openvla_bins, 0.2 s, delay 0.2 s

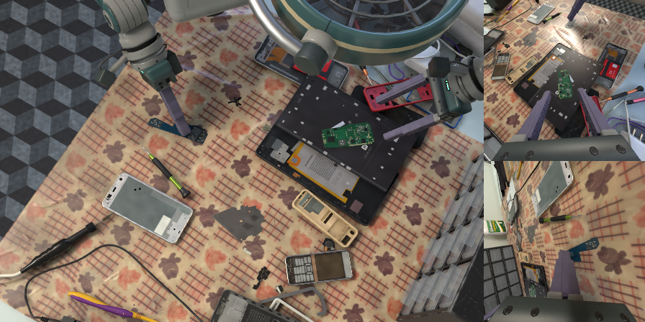R -104 -60 1099, 35 78 52, -42 -36 83, 0. L 247 -75 1048, -64 31 70, -14 -95 29, 55. Camera 1056, 6 -30 -95

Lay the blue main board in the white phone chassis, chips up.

121 124 129 123 131 127 0 128 128 128 128 128 128 176
